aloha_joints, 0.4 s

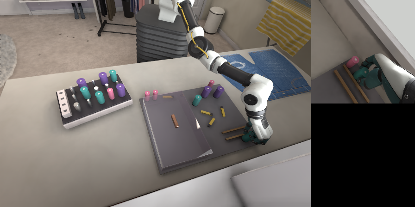R joints 52 50 43 33 -60 1, 519 -722 51, 0 0 -100, 82 -58 0, 24, tips 15 28 124, 24 67 125, 6 66 125, -10 41 65, -21 39 59. Torso joints 227. Base. Camera 134 -1079 621, -9 57 -82, 96 25 8
[0.900, 0.870, 0.752, 0.581, -1.047, 0.021, 0.25, 0.015, 0.028, 0.124, 0.024, 0.067, 0.125, 0.006, 0.066, 0.125, -0.010, 0.041, 0.065, -0.021, 0.039, 0.059, 0.227, 0.000, 0.000, 0.000]

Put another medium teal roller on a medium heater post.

[0.896, 0.911, 0.828, 0.622, -1.125, 0.013, 0.09, 0.016, 0.045, 0.119, 0.023, 0.058, 0.123, 0.006, 0.055, 0.122, -0.010, 0.040, 0.061, -0.020, 0.040, 0.054, 0.227, 0.000, 0.000, 0.000]
